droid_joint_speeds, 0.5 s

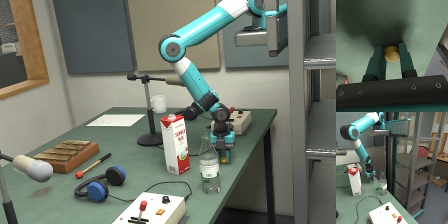R joints -31 105 111 0 -36 -68, 380 -10 23, 0 0 -100, -99 -15 0, 26. Torso joints 928. Camera -88 1306 653, 45 -85 -28, -89 -43 -13

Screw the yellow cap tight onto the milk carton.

[-0.07, -0.57, 0.63, 0.01, -0.07, -0.49, 1.00, 0.000]
